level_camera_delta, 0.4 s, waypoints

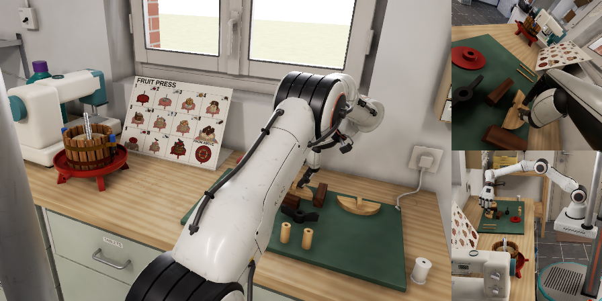R 232 527 919, -4 99 11, -90 -8 42, 2, tips 21 48 177, 23 81 178, 9 62 105, -14 57 94, -30 55 84. Base. Camera 582, 1 42 91, 100 -3 0

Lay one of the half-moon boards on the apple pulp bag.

R499492500500500500498t503528490i504474490m500500492r500500493l501502493 B500500500
